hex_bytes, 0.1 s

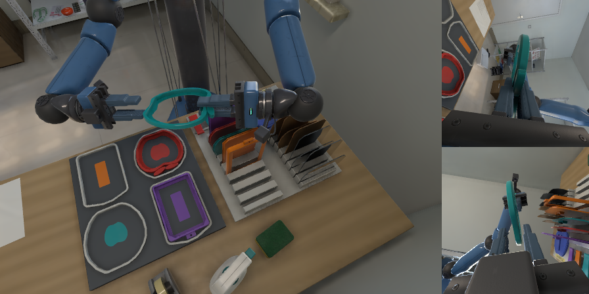R -203 443 357, 99 -12 -7, 9 94 -33, 28. L -41 425 346, -99 11 7, -8 -94 32, 13. Base. Camera 741, 0 87 49, 100 0 0

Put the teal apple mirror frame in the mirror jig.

8027FF87B800800800B2E800800800800800800FFF800800800
